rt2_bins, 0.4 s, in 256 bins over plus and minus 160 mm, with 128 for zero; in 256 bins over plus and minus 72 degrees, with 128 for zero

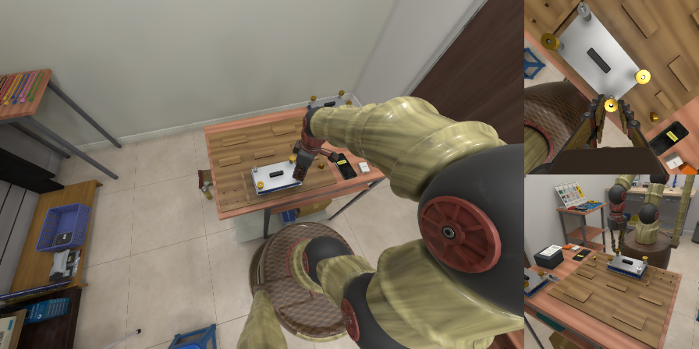R 355 -47 105, 0 0 -100, 80 -61 0, 25. Camera 37 177 755, 46 -10 -88, -21 -98 0

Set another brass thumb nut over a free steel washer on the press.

0 128 128 128 128 128 43 221
